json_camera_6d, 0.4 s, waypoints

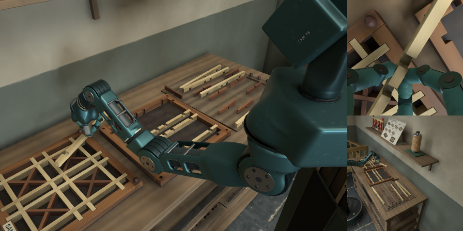R -312 58 1018, -6 65 75, 93 31 -19, 7, tips 0 -22 151, 6 3 148, -6 3 148. Base. Camera 745, 0 -80 -60
{"arm": {"position": [-0.312, 0.058, 1.018], "rotation": [0.356, -0.692, 0.629, 0.933, 0.306, -0.190], "gripper": 0.007, "thumb": [0.000, -0.022, 0.151], "index": [0.006, 0.003, 0.148], "middle": [-0.006, 0.003, 0.148]}, "base": [0.000, 0.000, 0.000]}

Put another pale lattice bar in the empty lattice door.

{"arm": {"position": [-0.188, 0.000, 1.114], "rotation": [0.593, -0.613, 0.522, 0.803, 0.407, -0.434], "gripper": 0.005, "thumb": [0.000, 0.000, 0.140], "index": [-0.014, -0.009, 0.133], "middle": [0.014, -0.009, 0.132]}, "base": [0.000, 0.000, 0.000]}
